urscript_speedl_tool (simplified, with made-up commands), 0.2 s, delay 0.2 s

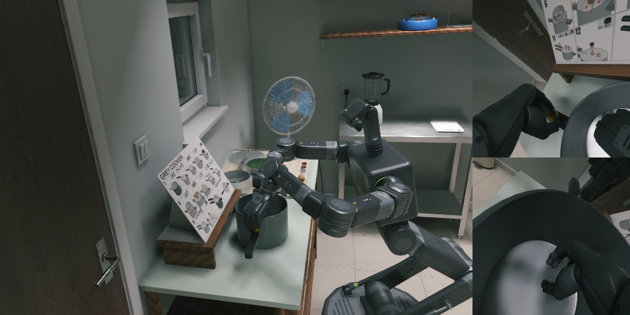R 35 890 1324, 7 99 12, -48 14 -87, 32, tips 15 23 124, 24 70 125, 7 70 125, -10 41 66, -21 39 60. L 11 775 1202, -1 100 0, 78 0 63, 10, tips 15 -28 124, 15 -64 125, 6 -43 74, -10 -40 66, -21 -39 59. Base. Camera 911, -3 38 92, 100 7 0

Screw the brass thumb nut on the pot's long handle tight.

right: speedl(in_tool([0.001, 0.001, -0.001, 0.00, 0.00, 0.00]), a=5)
right: rq_move(154)
right: set_thumb([0.000, 0.000, 0.000])
right: set_index([0.000, 0.000, 0.000])
right: set_middle([0.000, 0.000, 0.000])
right: set_ring([0.000, 0.000, 0.000])
right: set_little([0.000, 0.000, 0.000])
left: speedl(in_tool([-0.001, 0.001, -0.002, 0.01, -0.01, 2.04]), a=5)
left: rq_move(255)
left: set_thumb([-0.005, 0.007, 0.001])
left: set_index([-0.002, -0.007, 0.004])
left: set_middle([0.000, 0.000, -0.010])
left: set_ring([0.000, 0.000, -0.007])
left: set_little([0.003, -0.003, -0.007])
set_base([0.000, 0.000, 0.00])
